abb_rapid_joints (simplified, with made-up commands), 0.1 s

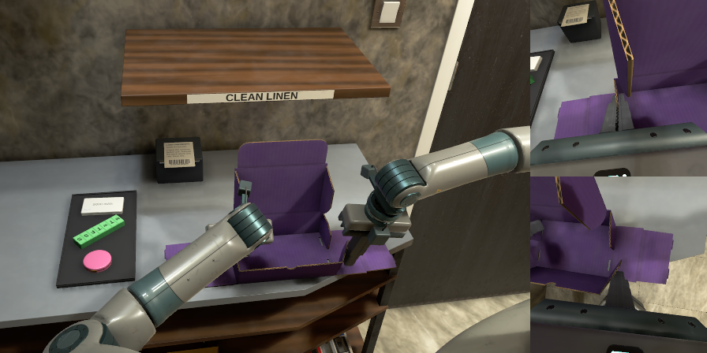R joints 90 39 -99 124 -111 78 -75, 551 -135 39, 27 7 -96, -26 -95 -14, 0. L joints 61 29 -70 108 32 -79 58, 713 74 20, 64 -16 -75, -24 -97 0, 2. Torso joints 666. Base. Camera -70 409 827, 72 -37 -59, -42 -90 6
T_ROB_R: MoveAbsJ [89.5,38.5,-98.6,124.1,-111.0,78.3,-75.1], v10, fine, tool0;
T_ROB_R: g_MoveTo 0.0;
T_ROB_L: MoveAbsJ [60.7,29.3,-70.2,107.9,32.2,-78.8,58.0], v10, fine, tool0;
T_ROB_L: g_MoveTo 2.1;
Set_torso [666.4];
Set_base [0.0,0.0,0.0];

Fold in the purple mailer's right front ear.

T_ROB_R: MoveAbsJ [90.5,34.0,-98.1,117.8,-107.6,77.6,-77.2], v300, fine, tool0;
T_ROB_L: MoveAbsJ [60.7,28.9,-70.6,106.5,34.1,-78.6,56.8], v100, fine, tool0;
T_ROB_L: g_MoveTo 0.0;
Set_torso [664.8];
Set_base [0.1,0.0,0.0];
